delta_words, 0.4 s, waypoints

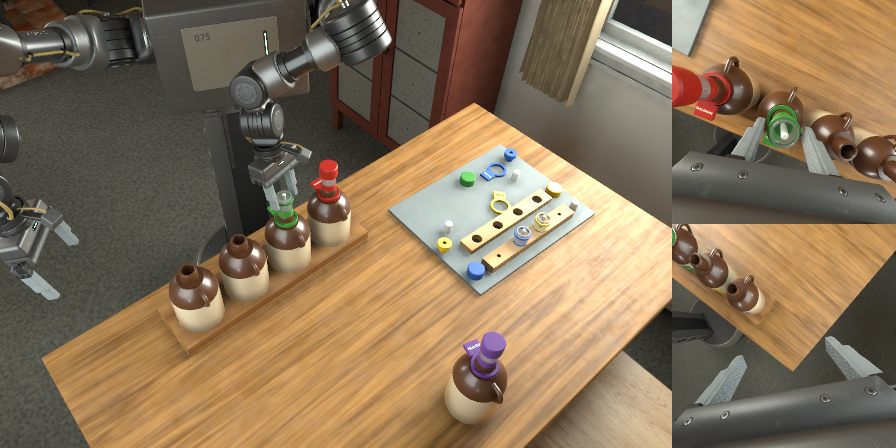R -493 844 625, 26 97 0, 1 0 -100, 110. L -119 979 918, 16 98 -13, -62 0 -79, 52. Base. Camera 1234, 0 76 65, 100 0 0

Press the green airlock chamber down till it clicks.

R right 1 L right 3 up 21 near 2 cw 1 B499500500
